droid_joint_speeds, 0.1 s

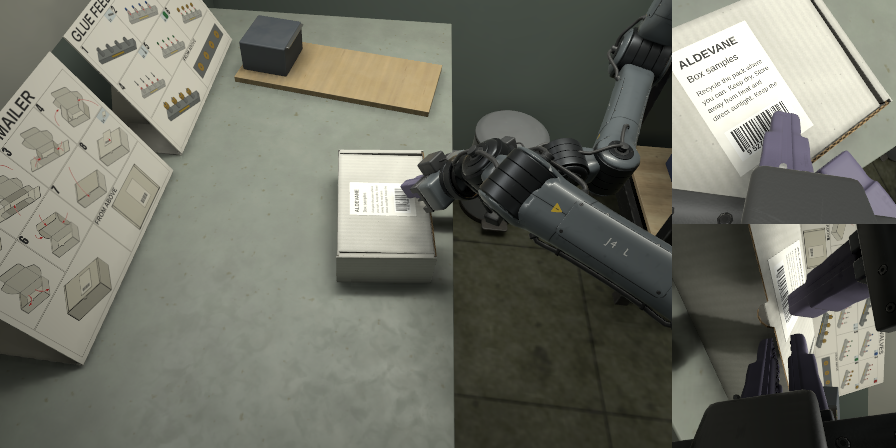R joints 3 6 -62 92 65 -20 -86, 488 -23 84, 96 -6 -26, 26 -2 97, 12. L joints 44 31 -64 95 -42 -30 74, 541 -2 98, 41 -53 -74, -71 -70 11, 0. Torso joints 507. Base. Camera 689 629 791, -2 -63 -78, -100 3 0

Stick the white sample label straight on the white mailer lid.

[-0.12, 0.25, -0.03, 0.53, 0.12, -0.08, -0.24, 0.76, 0.07, 0.36, 0.19, 0.34, -0.27, 0.15, 0.21, 0.86, -0.002, 0.000, 0.000, 0.00]
